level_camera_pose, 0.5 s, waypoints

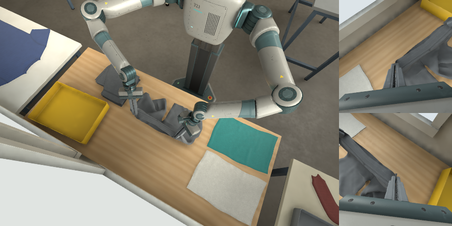R -197 979 411, 3 90 -44, -100 1 -4, 5. L 57 976 265, -39 89 -22, -49 0 87, 4. Base. Camera 1986, 1 92 38, 100 -1 0
R451745353503590456400501496005 L514744316461589478451500587004 B500500500

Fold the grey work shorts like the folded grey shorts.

R461721371503593463400501493000 L524720334466592483454500589002
